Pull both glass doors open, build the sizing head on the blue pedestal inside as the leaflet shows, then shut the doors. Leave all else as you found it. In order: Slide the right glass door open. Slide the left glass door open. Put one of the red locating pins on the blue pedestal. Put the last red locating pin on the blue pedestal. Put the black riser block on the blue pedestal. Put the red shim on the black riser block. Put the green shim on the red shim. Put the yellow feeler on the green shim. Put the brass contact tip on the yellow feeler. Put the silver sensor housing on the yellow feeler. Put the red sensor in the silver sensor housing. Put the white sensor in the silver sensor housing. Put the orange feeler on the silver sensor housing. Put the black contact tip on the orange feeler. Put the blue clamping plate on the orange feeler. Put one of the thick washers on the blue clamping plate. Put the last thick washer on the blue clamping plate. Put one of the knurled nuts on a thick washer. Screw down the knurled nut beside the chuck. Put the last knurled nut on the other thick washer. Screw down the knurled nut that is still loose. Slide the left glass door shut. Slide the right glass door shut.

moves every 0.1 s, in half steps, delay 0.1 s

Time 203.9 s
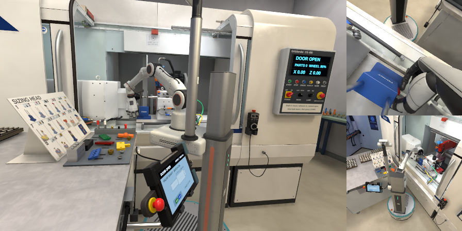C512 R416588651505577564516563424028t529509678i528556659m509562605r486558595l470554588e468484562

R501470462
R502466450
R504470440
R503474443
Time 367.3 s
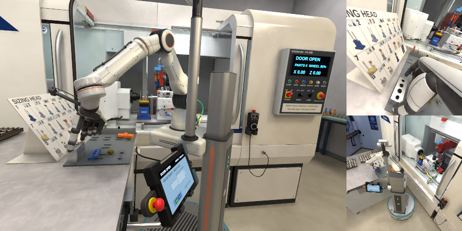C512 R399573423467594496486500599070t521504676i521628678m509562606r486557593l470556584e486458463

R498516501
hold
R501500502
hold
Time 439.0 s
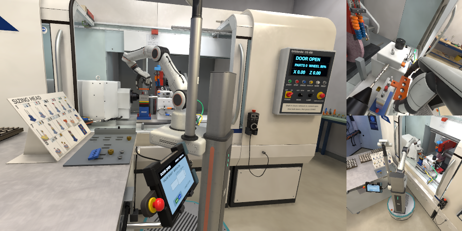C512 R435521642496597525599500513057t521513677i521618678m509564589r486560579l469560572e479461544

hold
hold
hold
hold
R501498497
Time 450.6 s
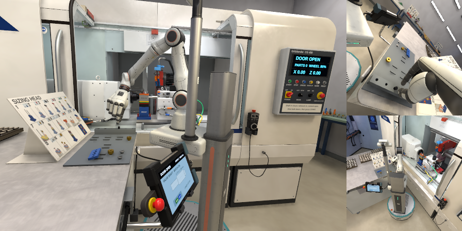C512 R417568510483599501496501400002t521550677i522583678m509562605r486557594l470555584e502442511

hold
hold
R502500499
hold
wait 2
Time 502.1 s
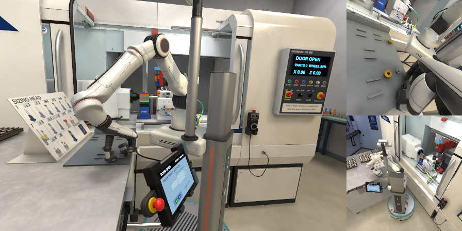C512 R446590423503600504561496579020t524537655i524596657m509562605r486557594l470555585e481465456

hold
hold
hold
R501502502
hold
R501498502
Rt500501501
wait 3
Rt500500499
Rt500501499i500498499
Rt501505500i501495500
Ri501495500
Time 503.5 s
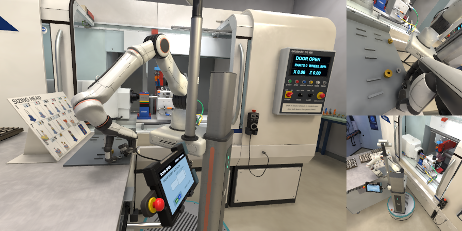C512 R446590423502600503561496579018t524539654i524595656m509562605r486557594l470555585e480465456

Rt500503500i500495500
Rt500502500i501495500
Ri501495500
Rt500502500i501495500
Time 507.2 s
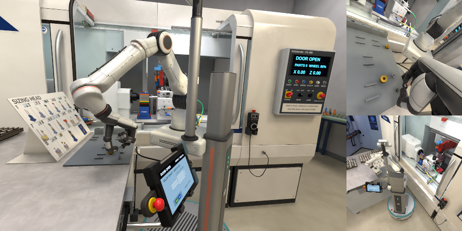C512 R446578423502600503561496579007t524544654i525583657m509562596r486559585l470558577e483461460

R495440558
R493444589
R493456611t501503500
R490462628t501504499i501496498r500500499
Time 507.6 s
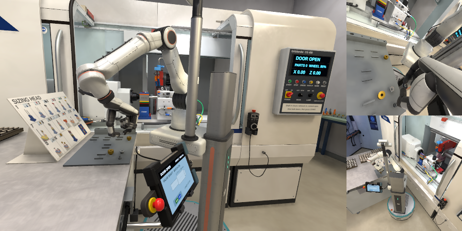C512 R445566437502600502561497579007t524544654i525583657m509562596r486559585l470558577e488453471

R489466631504500498500m500501499l500500499
R490468632t500504498i501495498m500501498r500500498
R492470631t500504499m500501497r500501497l500501498
R491468630
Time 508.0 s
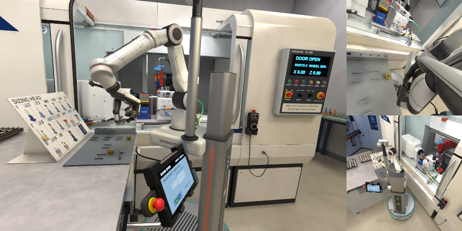C512 R443559462503600501560498580007t525545654i526583656m509563595r486559584l469558576e496445487

R490468632m500500498
R489468631
R490468632
R490468632505500497500
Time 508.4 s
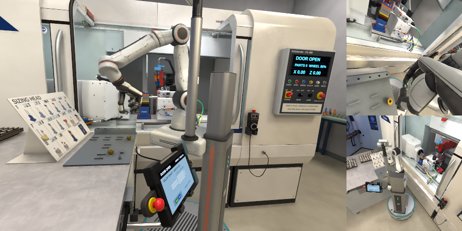C512 R440552493503600501561498580007t524545655i526582656m509563592r486560582l469559575e506442498

R490468632
R490468632t501505498i500497499r499500499l501500499
R490468632t500503499i500498500
R491468630
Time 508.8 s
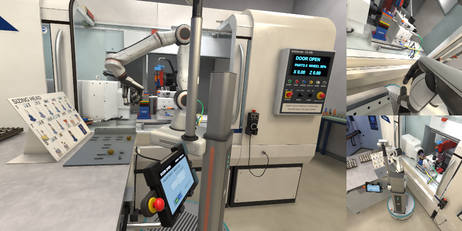C512 R437545521504600500560497580000t525549653i526579655m509563592r486560582l469559574e512441503

R493474606t499503502i500498502m499499514r500497512l501497511
R497486553t499504502i500497502
Rt500504501i500496501
Rt500505500
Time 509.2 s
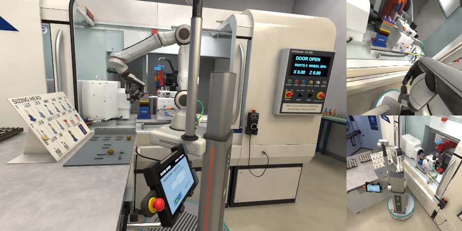C512 R436541538504600501561497580000t524552655i526577657m509561603r486557591l470555583e514440504

Rt500505500
Rt500504500
R501498502500500500500t500501499i500497499l500500499
Rt500501498i501496498m500500497r500501497l500500497
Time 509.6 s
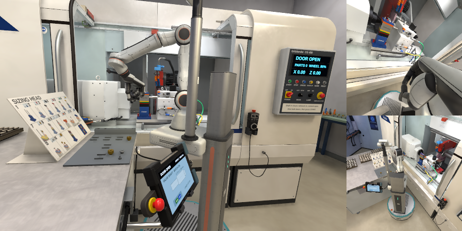C512 R436541538504600503560495580000t524557655i526575658m509561605r486557594l470555585e514440504

R503500501m500500496r500500496l501500496
R503500501i502497498m499500495r500500496l501501496
Rm499500496r500501496l501501497
Rm500501497l500501498
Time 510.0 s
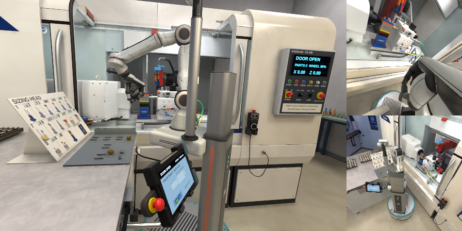C512 R436541538504600503560495580000t524556654i528574657m508562600r486557589l470556580e514441504

Ri500498499m501501498r500501498l500501498
hold
Rm500500499r500501499
hold
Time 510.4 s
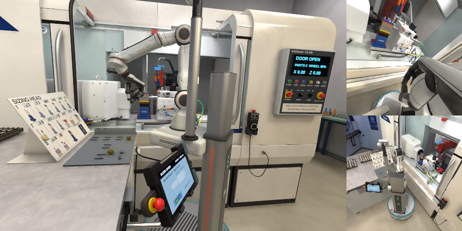C512 R436540538504600503560495580000t524556654i528574657m509563597r486558587l470557578e514440504

R503500501
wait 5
Ri500499499
hold
hold
R517506512495506498500m501500500
R537516524491514496500
R555524539488522495500
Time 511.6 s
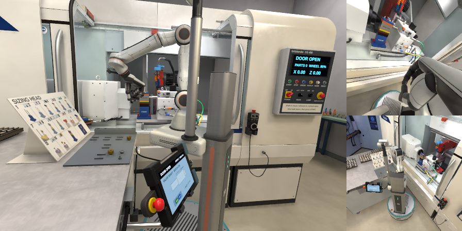C512 R437541539505600501562496579000t524556654i528574657m509562597r486559586l470557578e514440504

R568530547486528494500
R579534550483532493500
R588536550483536493500
R591538549486538494500
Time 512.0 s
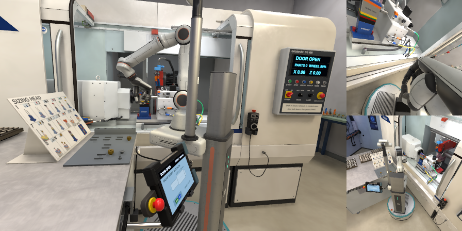C512 R451548548508599488576501565000t524556654i528574657m509562597r486559586l470557578e515440505

R594540545486538494500
R595540542485540496500
R596540540487540495500
R596540535489538496500
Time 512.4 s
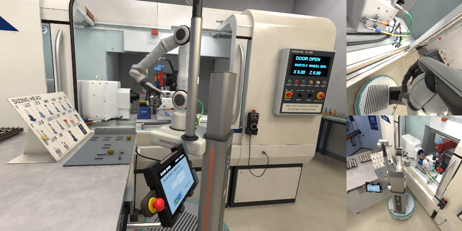C512 R468555556506597475590505543000t524556654i528574657m509562597r486559586l470557578e515440507

R598540532489538496500
R601542528490540498500
R597542525492538497500
R599542520494536496500
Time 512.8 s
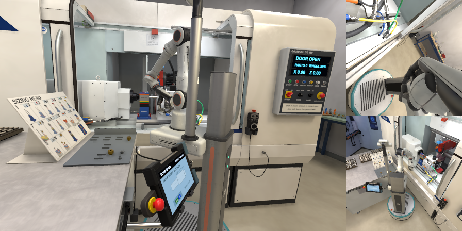C512 R491565563495593463599509510000t524556654i528574657m509562597r486559586l470557578e513441511

R599544515496534497500
R601546510498534496500
R599544507498532496500
R599546502498530496500
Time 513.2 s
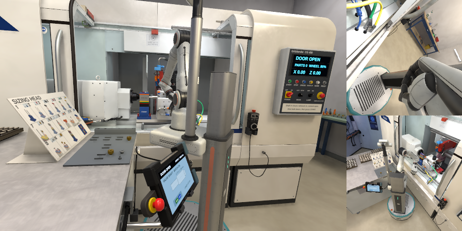C512 R512575566484591461598509482000t524556654i528574657m509562597r486559586l470557578e513442520

R599548498498530496500
R597550492500528496500
R595550489500528496500
R593552481500528496500
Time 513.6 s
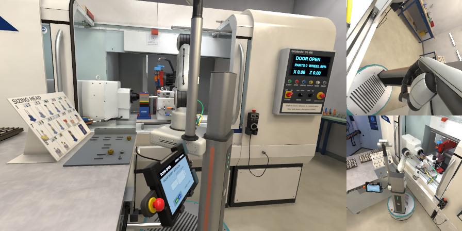C512 R530584567476590463592509462000t524556654i528574657m509562597r486559586l470557578e518444530

R591556477500528496500
R587560472501528497500
R584562467499528498500
R579566465500528500500
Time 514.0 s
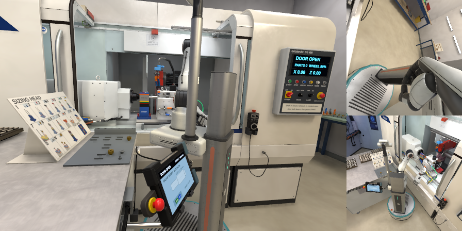C512 R549596563468589468582509443000t524556654i528574657m509562597r486559586l470557578e528449541

R572572464503528501500
R571578463504530503500
R566578463506530504500
R564578457507532505500
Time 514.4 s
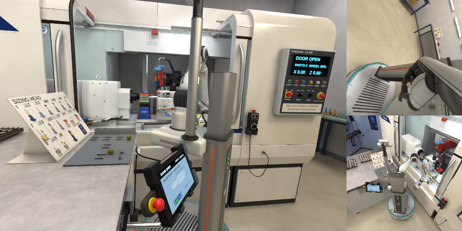C512 R565611556458588477566512426000t524556654i528574657m509562597r486559586l470557578e546458550

R561578452510532506500
R559576448509532504500
R555576444506530504500
R546582444501526502500
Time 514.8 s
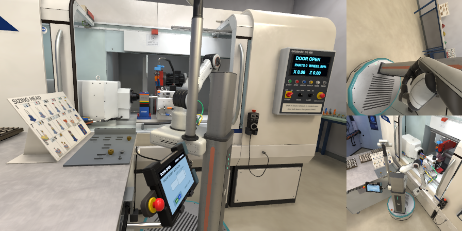C512 R580630546448585495542521412000t524556654i528574657m509562597r486559586l470557578e567470549

R535586449496522500500
R522590460489518496500
R514596464482512495500
R503598470477506494500
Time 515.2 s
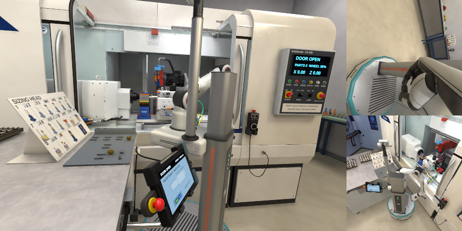C512 R588649535445583503525520405000t524556654i528574657m509562597r486559586l470557578e585487546

R494600474473502491500
R488600479471498487500
R483598479470496484500
R480588483470492484500
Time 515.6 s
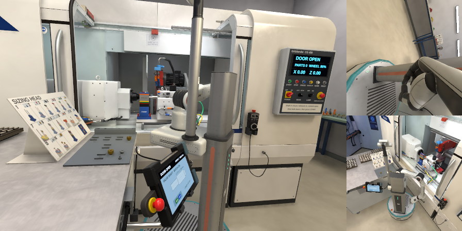C512 R588671528448585489523501403000t524556654i528574657m509562597r486559586l470557578e590512554

R481572485474490484500
R485552487481490485500
R489534492488494488500
R494516496494496492500
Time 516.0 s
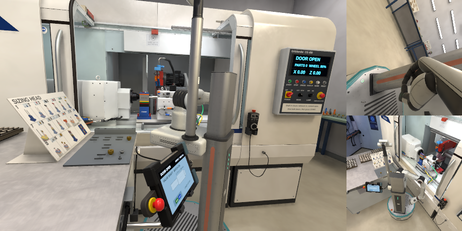C512 R585687524458586470527480406000t524556654i528574657m509562597r486559586l470557578e586534563

hold
Ri500498499
hold
hold
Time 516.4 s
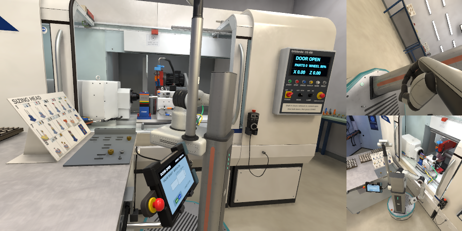C512 R585689523462586467528476407000t524556654i527574657m509562597r486559586l470557578e584537564

hold
hold
R496500500
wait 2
R497498499
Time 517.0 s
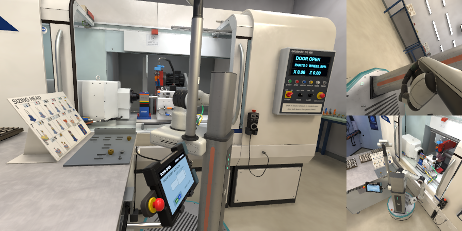C512 R584689523462586467528476407000t524556654i527574657m509562597r486559586l470557578e584537565

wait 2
R500504500e500504500
R500516500e500518500
R497528499e502530499
R497540499e502540499
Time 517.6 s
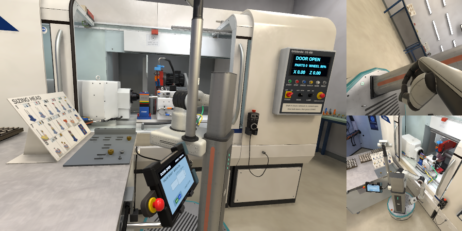C512 R584690523462586467528476407000t524556654i527574657m509562597r486559586l470557578e584538564

R498548501e502548499
R500556500e499556498
R499548498e501548497
R499540498e502540499
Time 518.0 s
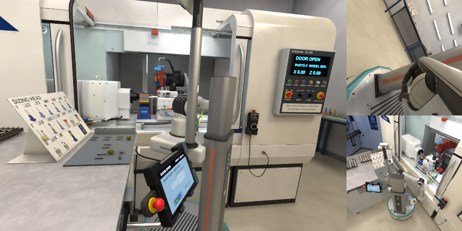C512 R584699523462586467528476407000t524556654i527574657m509562597r486559586l470557578e584549564

R498540501e500540500
R498540501e500540500
R498538501e500540500
R500536500e502536499
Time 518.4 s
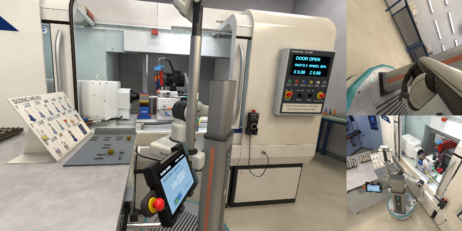C512 R584710523462586467528476407000t524556654i527574657m509562597r486559586l470557578e584558564

R499536498e502536499
R499542498e502542499
R498544501e500546500
R498542501e500544500
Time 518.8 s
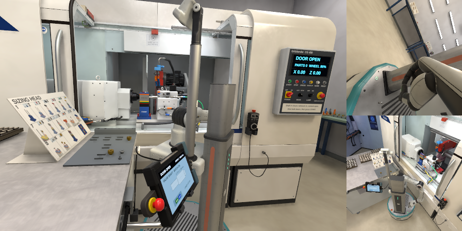C512 R584719523462586467528476407000t524556654i527574657m509562597r486559586l470557578e584567564

R498542501e500542500
R500540500e502540499
R499532498e502532499
R499518498e502520499
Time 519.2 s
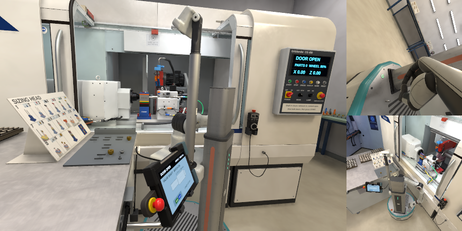C512 R584729523462586467528476407000t524556654i527574657m509562597r486559586l470557578e584576564

R498510501
R498502501e500502500
hold
hold
